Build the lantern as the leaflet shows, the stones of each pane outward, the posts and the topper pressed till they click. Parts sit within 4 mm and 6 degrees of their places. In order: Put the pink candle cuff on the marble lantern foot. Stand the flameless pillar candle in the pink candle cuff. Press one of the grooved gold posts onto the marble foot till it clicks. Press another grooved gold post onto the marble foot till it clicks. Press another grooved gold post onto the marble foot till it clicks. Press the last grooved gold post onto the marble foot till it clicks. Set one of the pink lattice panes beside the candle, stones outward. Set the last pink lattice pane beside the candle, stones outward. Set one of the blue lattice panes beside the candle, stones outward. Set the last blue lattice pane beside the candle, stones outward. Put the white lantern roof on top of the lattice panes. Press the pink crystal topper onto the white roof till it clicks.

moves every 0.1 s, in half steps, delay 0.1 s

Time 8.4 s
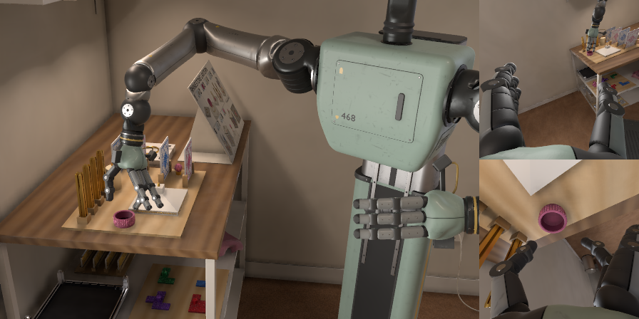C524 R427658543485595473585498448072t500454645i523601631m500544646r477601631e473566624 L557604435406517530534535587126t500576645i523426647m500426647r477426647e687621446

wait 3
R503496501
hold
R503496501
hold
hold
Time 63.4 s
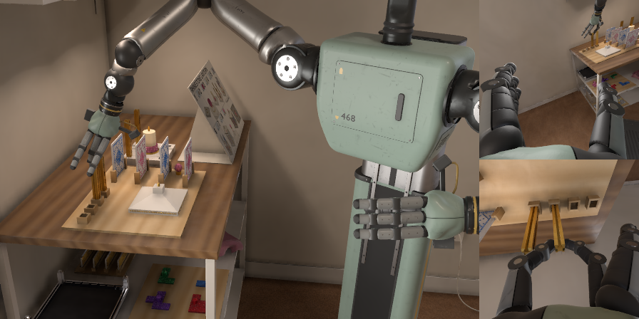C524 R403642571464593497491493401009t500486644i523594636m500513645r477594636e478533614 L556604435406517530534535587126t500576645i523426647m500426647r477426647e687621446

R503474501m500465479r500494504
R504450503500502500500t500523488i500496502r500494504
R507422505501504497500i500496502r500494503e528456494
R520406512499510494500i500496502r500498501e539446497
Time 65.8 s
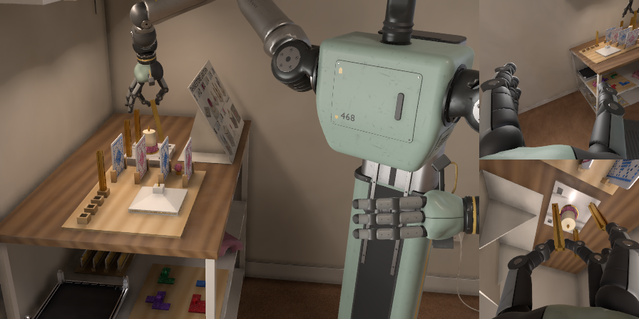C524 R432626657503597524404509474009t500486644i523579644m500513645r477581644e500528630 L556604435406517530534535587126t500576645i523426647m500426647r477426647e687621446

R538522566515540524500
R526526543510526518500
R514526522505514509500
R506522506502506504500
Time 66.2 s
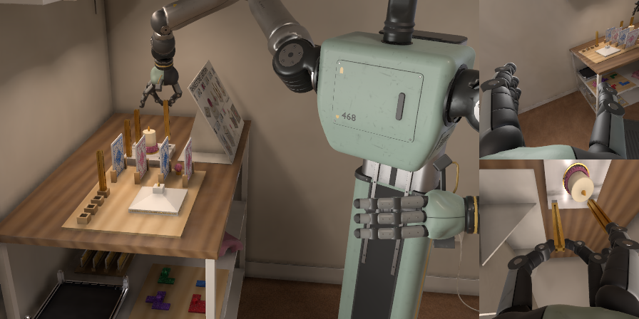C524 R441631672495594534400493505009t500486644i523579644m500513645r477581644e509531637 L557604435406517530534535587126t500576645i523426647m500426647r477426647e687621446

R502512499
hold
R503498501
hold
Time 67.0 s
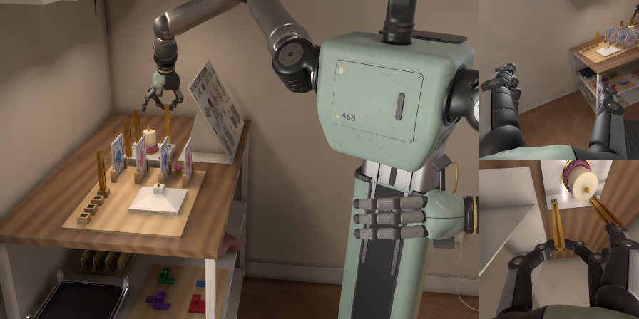C524 R441635673495593535401492508009t500486644i523579644m500513645r477581644e509532638 L556604435406517530534535587126t500576645i523426647m500426647r477426647e687621446

R504508500
hold
hold
hold
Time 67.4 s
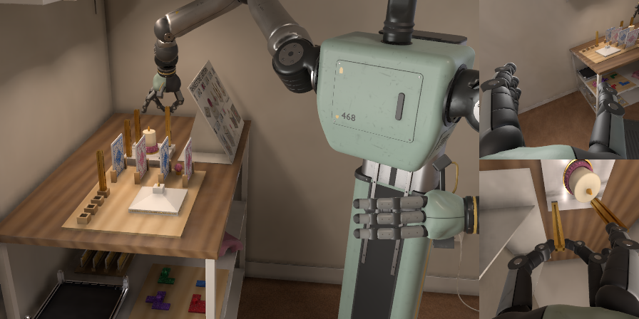C524 R441637673495594535401492508009t500486644i523579644m500513645r477581644e509533638 L556604435406517530534535587126t500576645i523426647m500426647r477426647e687621446

hold
R503498501
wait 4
R502500499
R502504499
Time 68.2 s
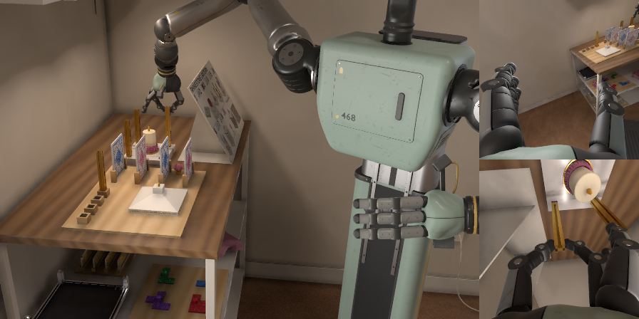C524 R441637673495594535401492508009t500486644i523579644m500513645r477581644e509533639 L556604435406517530534535587126t500576645i523426647m500426647r477426647e687621446

R503504501
R503504501
R502506499
R502508499
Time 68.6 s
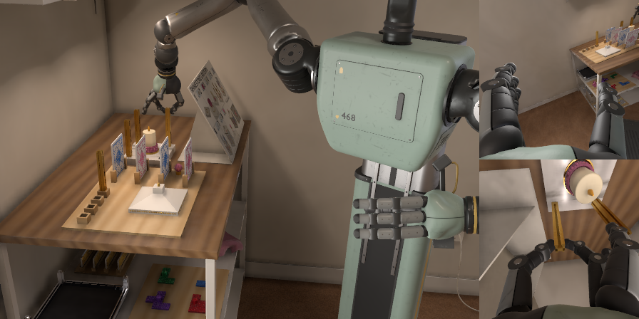C524 R441638673495594535401492508009t500486644i523579644m500513645r477581644e509534639 L556604435406517530534535587126t500576645i523426647m500426647r477426647e687621446

R502508499
R502508499
R503508501500498500500
R503510501
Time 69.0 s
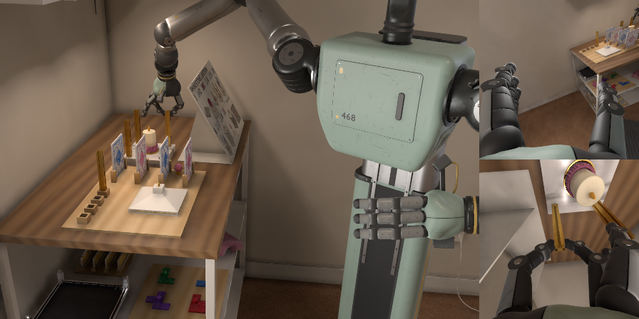C524 R441641673495594535401492507009t500486644i523579644m500513645r477581644e508535639 L556604435406517530534535587126t500576645i523426647m500426647r477426647e687621446

R504510500
R503498501
hold
hold
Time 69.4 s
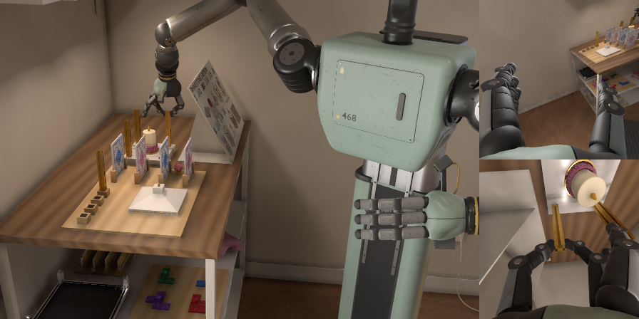C524 R441641673494594535401491507009t500486644i523579644m500513645r477581644e508535639 L557605435406517530534535587126t500576645i523426647m500426647r477426647e687621446

hold
hold
hold
R504506498t500524487i500499501r500499500
R504512500
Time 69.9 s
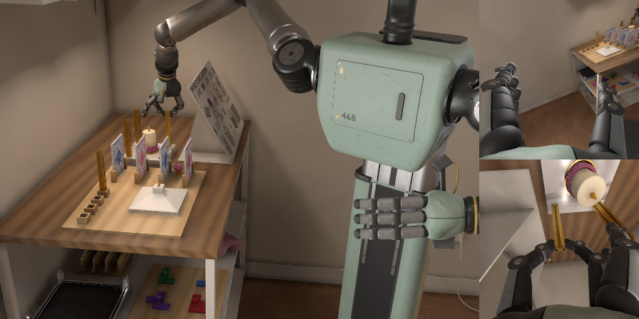C524 R441641673494594535401492507009t500487644i523579644m500513645r477581644e508535639 L557604435406517530534535587126t500576645i523426647m500426647r477426647e687621446

R504518500r500498501
R504524498m500464478r500498501
R504526500t500524487m500462477
R504528500t500525486m500460474
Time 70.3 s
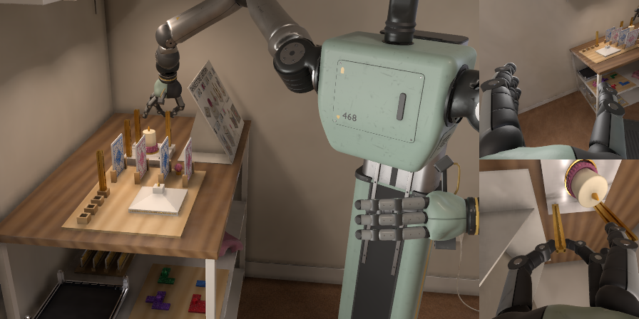C524 R442642673494593536401490507008t500488643i523578645m500514645r477579645e508536639 L557605435406517530534535587126t500576645i523426647m500426647r477426647e687621446

R502528499t500526485m500457471
R502526499t500527484m500455469
R500518500t500528483m500454467
R500508500m500453466
R498498501
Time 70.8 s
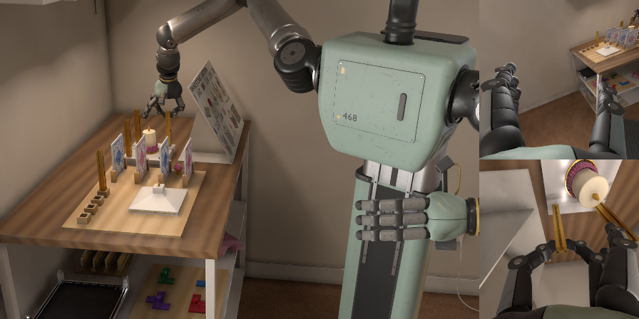C524 R442642673493593535401490507008t500489642i523578645m500514645r477578645e508536640 L557605435406517530534535587126t500576645i523426647m500426647r477426647e687621446

R498490501t500529483
R501490502
hold
Rt500529482m500455467
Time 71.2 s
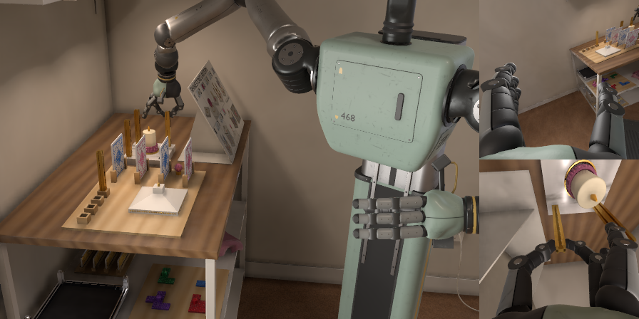C524 R441642673495594534401492507008t500488643i523578645m500514645r477578645e508535639 L556604435406517530534535587126t500576645i523426647m500426647r477426647e687621446

Rt500528483m500456469
Rt500522488m500465479
Rt500508497m500487495
R503490501t500499500m500499500
Rm500500499
Rt500500499m500500499
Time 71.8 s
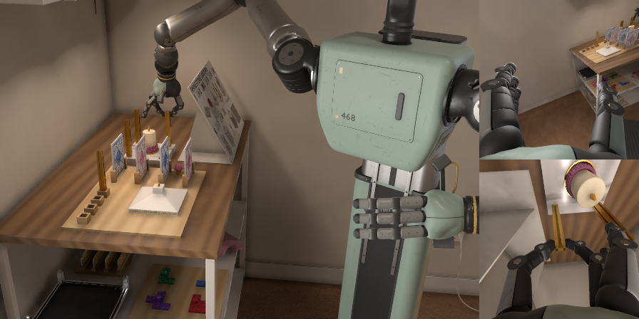C524 R441641673495594534401492507012t500485644i523578645m500515647r477578645e508535639 L556604435406517530534535587126t500576645i523426647m500426647r477426647e687621446

Rt500500499m500500499
Rt500498499m500502499
Rt500494500i500508496m500505500r500508496
Rt500492501i500514492m500506500r500514492
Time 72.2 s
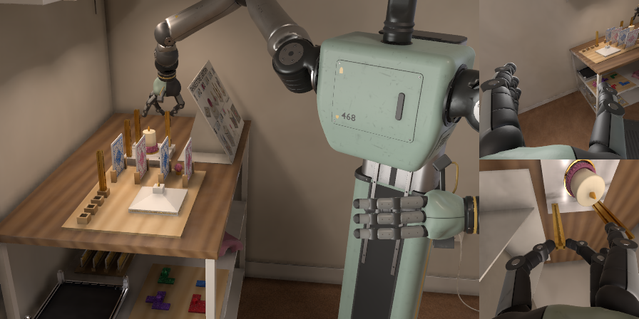C524 R441640673494594535401492507016t500484643i523578645m500517646r477578645e508535639 L556604435406517530534535587126t500576645i523426647m500426647r477426647e687621446

Rt500494502i500519488m500504501r500514492
R504500500i500513491r500513491
Rt500498501i500511492r500511491
R502500499i500507495r500509493
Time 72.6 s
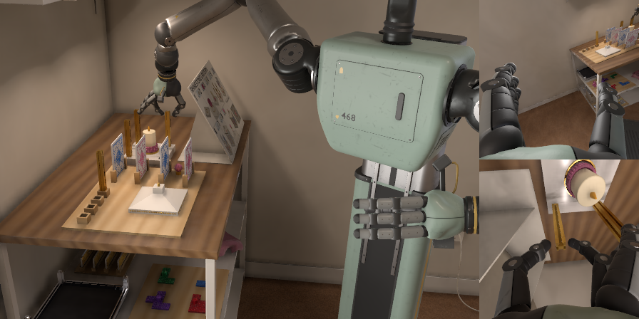C524 R442641673495594535401492507027t500477645i523596634m500522646r477595635e508535639 L556604435406517530534535587126t500576645i523426647m500426647r477426647e687621446

hold
hold
R503482501i500502498
R502464499
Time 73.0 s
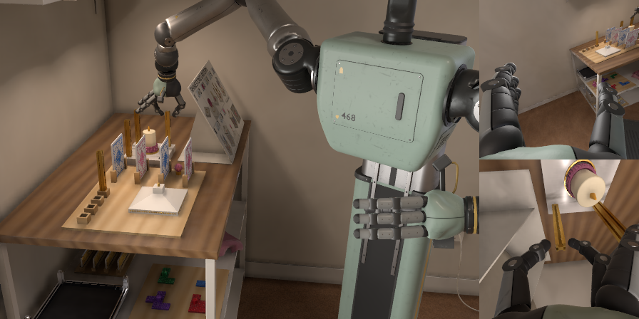C524 R441640673495594535401492507028t500477645i523601631m500522647r477602629e508535639 L556604435406517530534535587126t500576645i523426647m500426647r477426647e687621446

R495458487500494500500
R485460472497486499500
R471472447497474499500
R457484426500462500500
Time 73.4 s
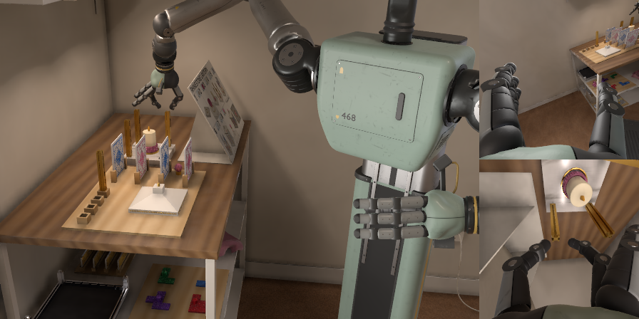C524 R439632669492594533400492500028t500477645i523601631m500522647r477602630e510531638 L557604435406517530534535587126t500576645i523426647m500426647r477426647e687621446

R449488412500456500500
R448488405500454500500
R451488402500452500500
R457488401500452500500
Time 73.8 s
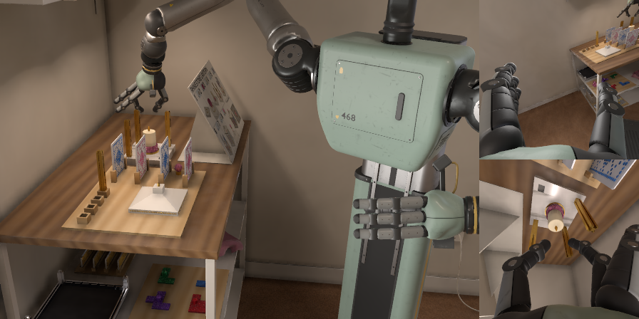C524 R427630649482594529406493466028t500477645i523601631m500522647r477602630e506529635 L556604435406517530534535587126t500576645i523426647m500426647r477426647e687621446

R465488398498452501500
R468488397498452501500
R472490395500452500500
R474492395500452500500
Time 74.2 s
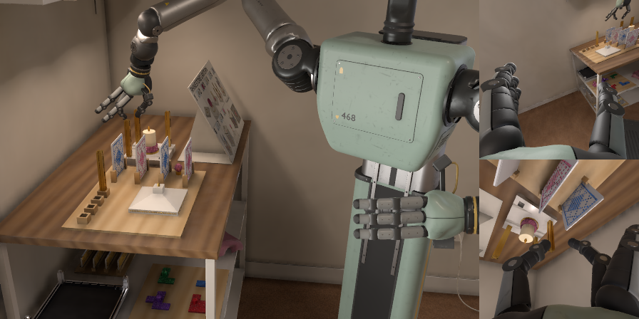C524 R418628625473594521425493434028t500477645i523601631m500522647r477602630e502528632 L557604435406517530534535587126t500576645i523426647m500426647r477426647e687621446

R472494395500450500500
R470496396500446500500
R468502397498444501500
R468504401499444503500e464512481
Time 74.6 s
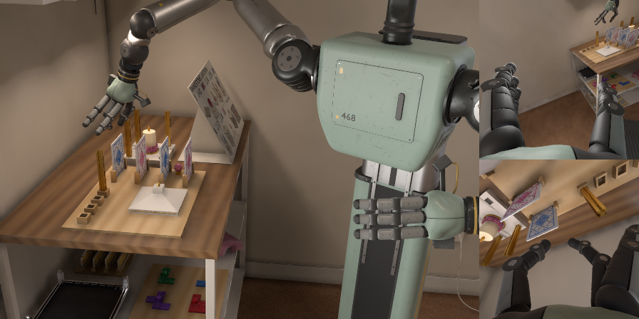C524 R411627602467594510456494410028t500477645i523601631m500522647r477602630e495530628 L556605435406517530534535587126t500576645i523426647m500426647r477426647e687621446

R473510417499450503500e466512480
R479516436499462503500
R489522463499478503500
R496524484499490503500
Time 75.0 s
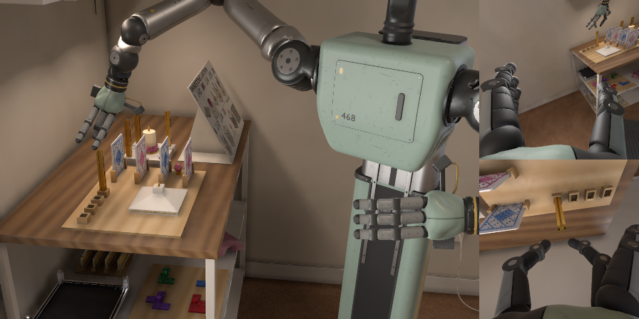C524 R404630585465594498488494401028t500477645i523601631m500522647r477602630e488533624 L556605435406517530534535587126t500576645i523426647m500426647r477426647e687621446

R501516497498496501500
R503506501
R503500501
hold
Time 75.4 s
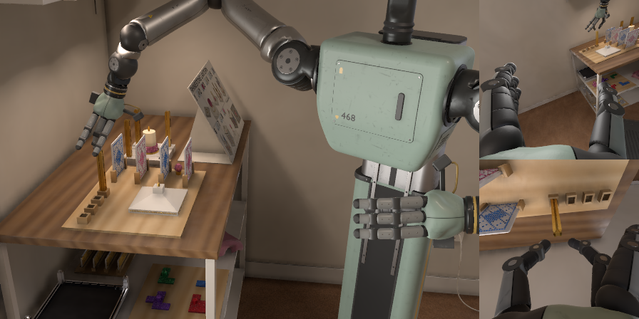C524 R404634584464593497491493401028t500477645i523601631m500522647r477602630e486535624 L556604435406517530534535587126t500576645i523426647m500426647r477426647e687621446

hold
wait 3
R502498504
hold
R504496503
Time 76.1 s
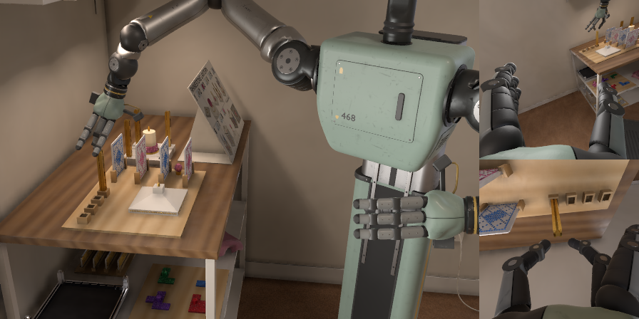C524 R404634584464593497491493401028t500477645i523601631m500522647r477602630e486535624 L556604435406517530534535587126t500576645i523426647m500426647r477426647e687621446

hold
R503498501
hold
R503506501
R503520501
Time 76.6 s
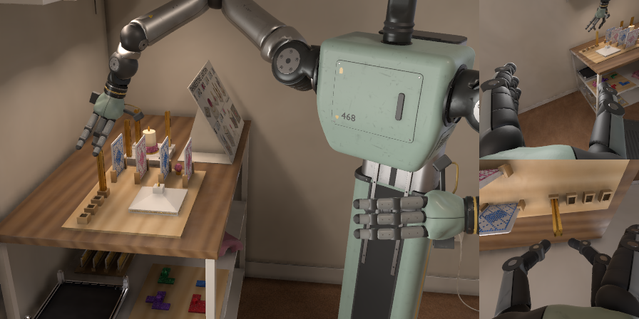C524 R404634584464593497491493401028t500477645i523601631m500522647r477602630e486535624 L556604435406517530534535587126t500576645i523426647m500426647r477426647e687621446

R504530500502502499500t500503500i500502498m500497500
R504532498t500507500m500493500
R502524499t500505500m500490500
Rt500505500m500495500
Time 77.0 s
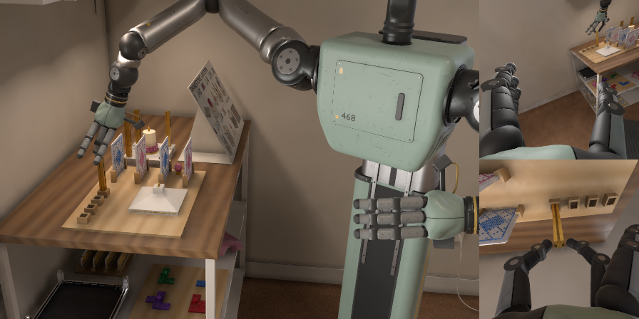C524 R404640584465594498490494401020t500481645i523600631m500518647r477602630e484538624 L556605435406517530534535587126t500576645i523426647m500426647r477426647e687621446

Rt500505500m500495500
Rt500501500m500499500
Rt500510496i500501499m500481492r500499501
Rt500520490i500498502m500467481r500496504
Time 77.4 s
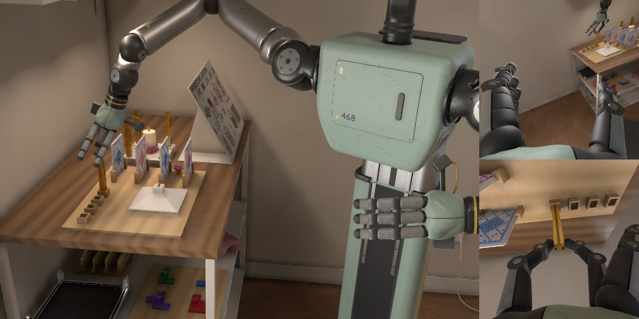C524 R404641584465594498490494401013t500483645i523600631m500514647r477602630e483539624 L557604435406517530534535587126t500576645i523426647m500426647r477426647e687621446

Rt500524487i500494504m500464477r500492506
Rt500522489i500493505m500469481r500493506
Rt500521490i500494505m500469482r500494505
R503488501i500493504r500493505
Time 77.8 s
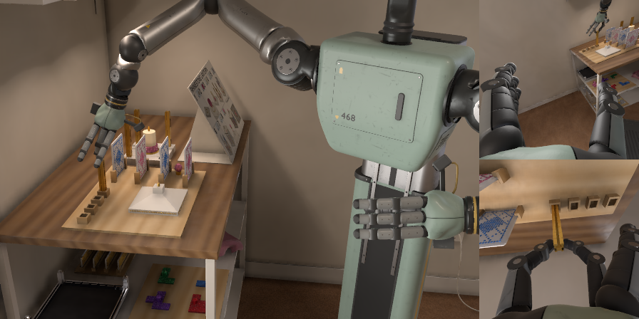C524 R404641584465594498490494401009t500485644i523594636m500512646r477595635e483539624 L556604435406517530534535587126t500576645i523426647m500426647r477426647e687621446

R503472501i500493504m500469483r500495504
R506452506500504500500t500520491i500493504m500470483r500497502
R509430513500512500500i500493504r500497502
R517414527500526500500i500493504
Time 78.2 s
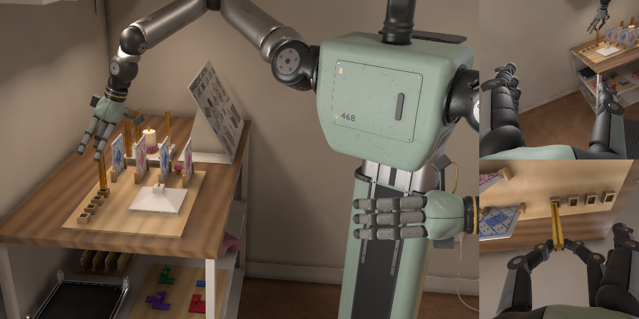C524 R404634585465594499487494401009t500485644i523585641m500512646r477590640e485536624 L556604435406517530534535587126t500576645i523426647m500426647r477426647e687621446

R527412545499542498500
R532414558499552498500t500519491i500496502m500471484
R532416567499556498500
R533426576500556500500
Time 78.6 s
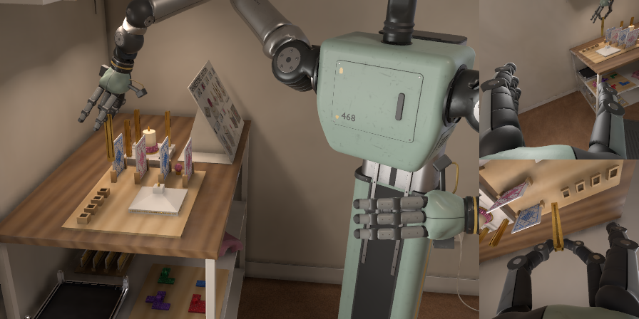C524 R410615595467594509456493410009t500485644i523579645m500512646r477588641e494527625 L557604435406517530534535587126t500576645i523426647m500426647r477426647e687621446

R529436587500556500500
R530450593500554500500e534474500
R532464599499552498500e530480501
R537482601500554500500e524490507
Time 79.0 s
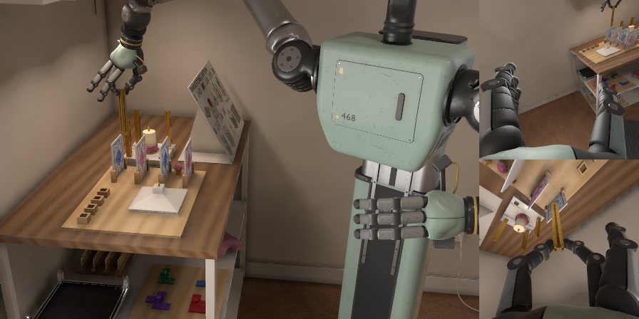C524 R417603614473594521423492436009t500485644i523578645m500512646r477588641e503521626 L557604435406517530534535587126t500576645i523426647m500426647r477426647e687621446

R544504597500558500500e520500512
R551528588500558500500
R555548575500556500500
R556568560500550500500
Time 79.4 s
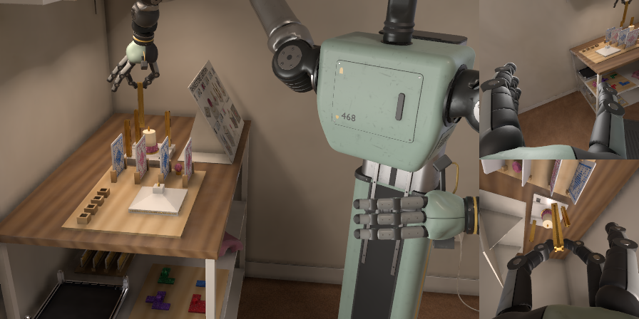C524 R427606635484594529404492474009t500485644i523578645m500512646r477588641e508521629 L557604435406517530534535587126t500576645i523426647m500426647r477426647e687621446

R549582548502544499500
R538588536503532501500
R526592522501522502500
R516576512500512500500
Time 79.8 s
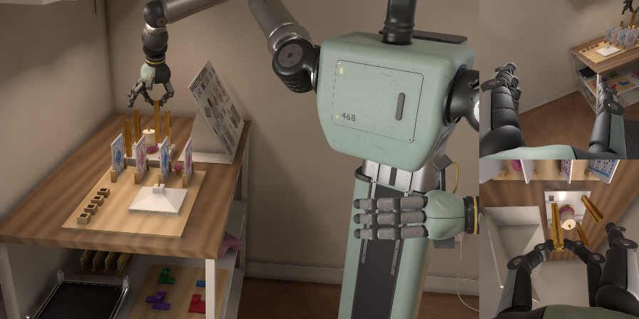C524 R437625645493594533400491504009t500485644i523578645m500512646r477588641e508528635 L556604435406517530534535587126t500576645i523426647m500426647r477426647e687621446

R509552504
R504528500
R502512499
hold
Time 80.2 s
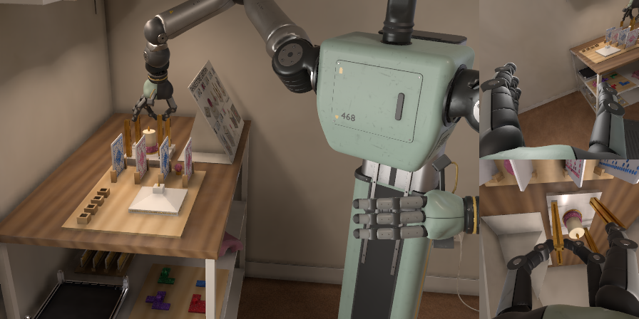C524 R438635646495594534401492507009t500485644i523578645m500512646r477588641e505533636 L556604435406517530534535587126t500576645i523426647m500426647r477426647e687621446

R503498501
hold
hold
hold
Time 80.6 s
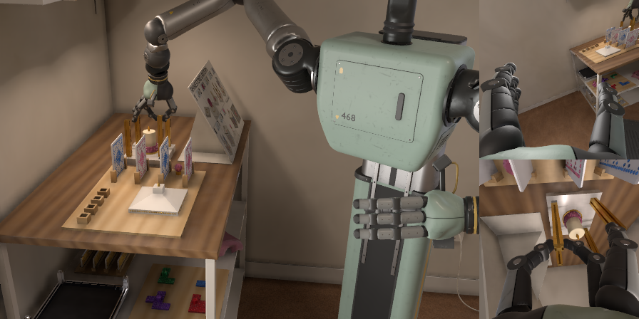C524 R438636646495594534401492507009t500485644i523578645m500512646r477588641e505533636 L556604435406517530534535587126t500576645i523426647m500426647r477426647e687621446

R501498497502504499500
R500500496502506499500
R500502496502504499500
hold
hold
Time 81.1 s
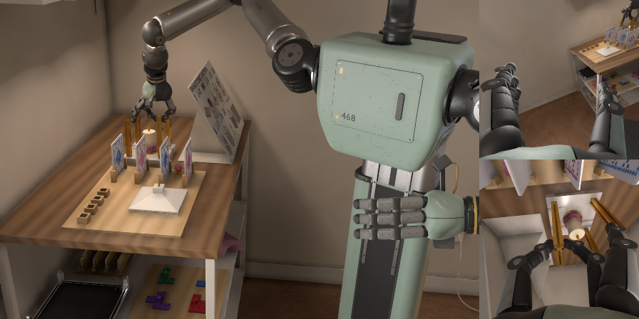C524 R438636645496594534401492509009t500485644i523578645m500512646r477588641e503534636 L556604435406517530534535587126t500576645i523426647m500426647r477426647e687621446

R504498503
hold
hold
hold
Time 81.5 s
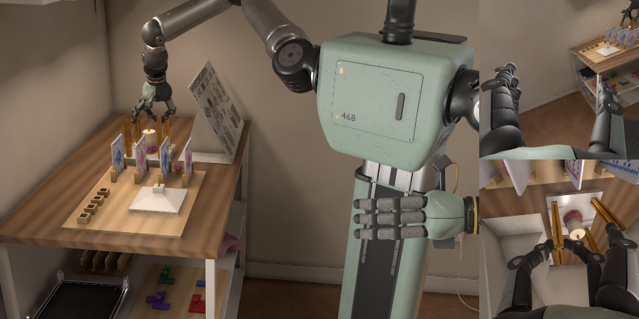C524 R438636645496594535401492510009t500485644i523578645m500512646r477588641e502534636 L556604435406517530534535587126t500576645i523426647m500426647r477426647e687621446

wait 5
R502498499
R502500499
R504502498
R504504500
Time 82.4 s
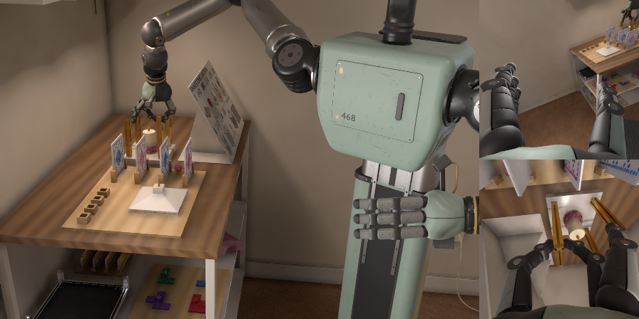C524 R437636645496594535401492510009t500485644i523578645m500512646r477588641e502534636 L556604435406517530534535587126t500576645i523426647m500426647r477426647e687621446

R503506501
R503508501
R503508501
R500508500
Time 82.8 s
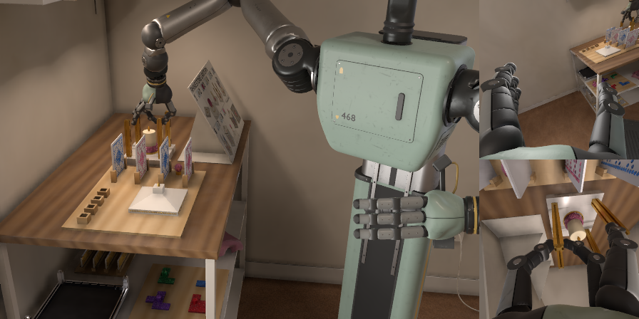C524 R438638645496594535401493510009t500485644i523578645m500512646r477588641e502535636 L556604435406517530534535587126t500576645i523426647m500426647r477426647e687621446

R501508502
R503508501
R503508501
R503508501
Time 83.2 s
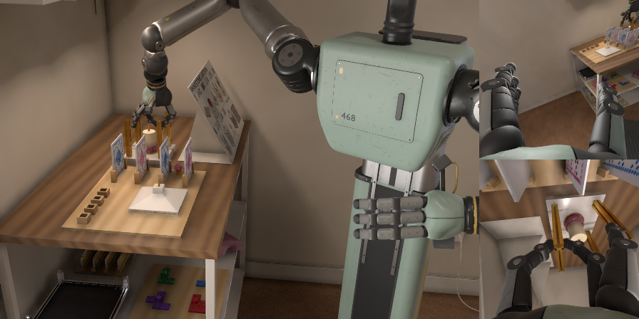C524 R437641645496594535401492510009t500485644i523578645m500512646r477588641e501536636 L556604435406517530534535587126t500576645i523426647m500426647r477426647e687621446

R503498501
hold
hold
hold
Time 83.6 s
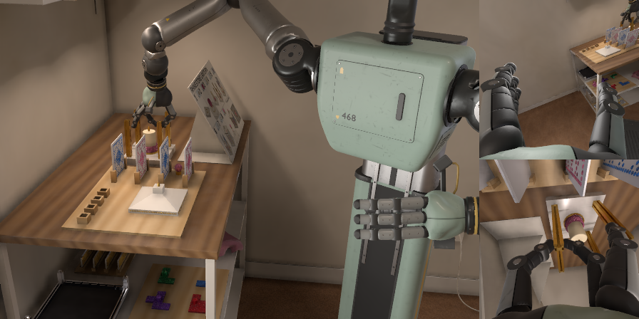C524 R438641645496594535401492510009t500485644i523578645m500512646r477588641e501536636 L557605435406517530534535587126t500576645i523426647m500426647r477426647e687621446

hold
hold
R503506501
R504512500
R504518500
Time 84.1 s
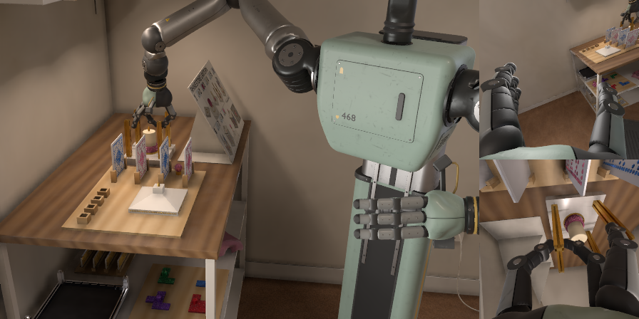C524 R438641645496594535401492510009t500485644i523578645m500512646r477588641e501536636 L557604435406517530534535587126t500576645i523426647m500426647r477426647e687621446

R504524500t500520491i500499500m500470483
R504528500497498499500m500468482
R504528500t500521490m500465480
Rt500523488m500461476
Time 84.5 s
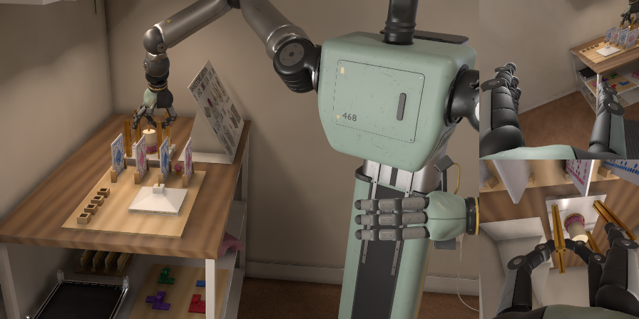C524 R438642645495593535401491509009t500487643i523577645m500513645r477588641e501536636 L557605435406517530534535587126t500576645i523426647m500426647r477426647e687621446

Rt500524487m500458473
R502518499t500525486m500457472
R500508500
R500500500m500457471
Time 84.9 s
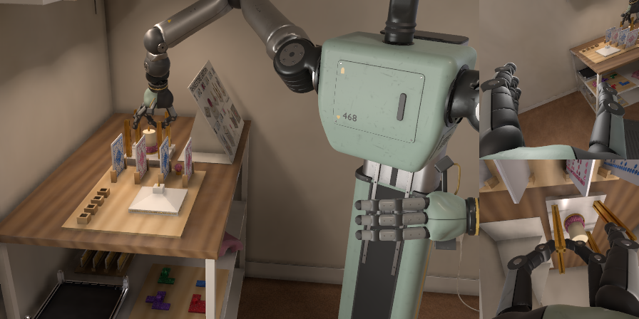C524 R438642645495593535401491509008t500488642i523577645m500513645r477588641e501536636 L557605435406517530534535587126t500576645i523426647m500426647r477426647e687621446

R499494498
R499494498
R500494500
Rm500459473
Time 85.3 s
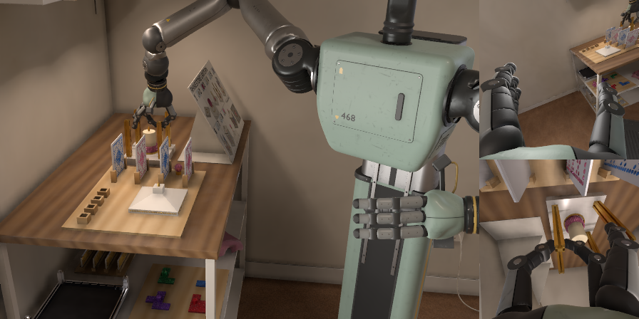C524 R438641645496594534401492509008t500487643i523577645m500513646r477588641e501536636 L556604435406517530534535587126t500576645i523426647m500426647r477426647e687621446

hold
Rt500521489m500465480r500499500
Rt500513496m500477490r500497501
Rt500489507i500499501m500501503r500494503
Rt500460508i500497501m500538506r500491504
Rt500444501m500556502r500490504
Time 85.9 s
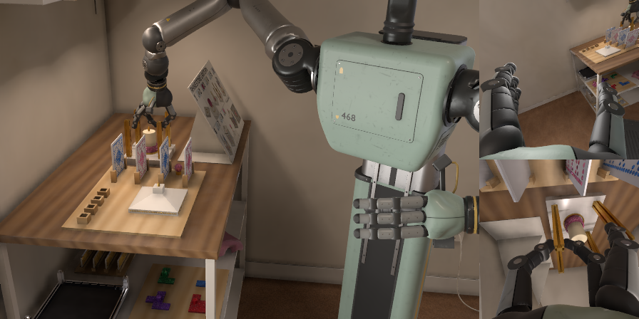C524 R437641645496594534401492509011t500484645i523577645m500513647r477584642e501536636 L557604435406517530534535587126t500576645i523426647m500426647r477426647e687621446

Rm500551497
Rt500469493m500529494
Rm500513496
Rm500506498
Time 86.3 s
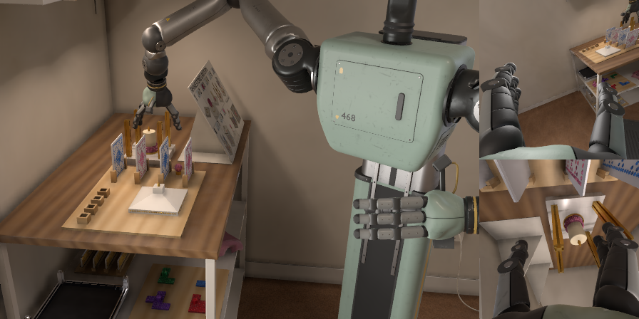C524 R437641645496594534401492509118t500433648i523574646m500568649r477575646e501536636 L556604435406517530534535587126t500576645i523426647m500426647r477426647e687621446

R503496501t500497498i500498500m500501498r500497500
R503484501t500503499i500494500m500496499r500494500
R504470498t500507499i500491500m500493499r500491500
R511458492t500509499i500490500m500491500r500490500
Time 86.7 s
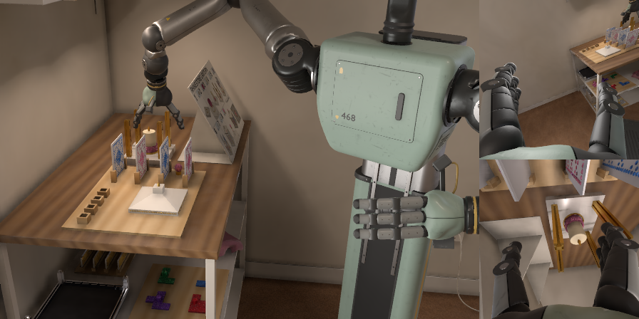C524 R437640645496594534401492509126t500428646i523571647m500571647r477571646e502535636 L556604435406517530534535587126t500576645i523426647m500426647r477426647e687621446

R521454479t500510499i500490500m500490500r500490500
R538462461t500508500i500490500m500490500r500490500e525458487
R552476442t500507500i500489500m500489500r500490500e524458485
R563490429t500506500i500489500m500489500r500489500e522476495
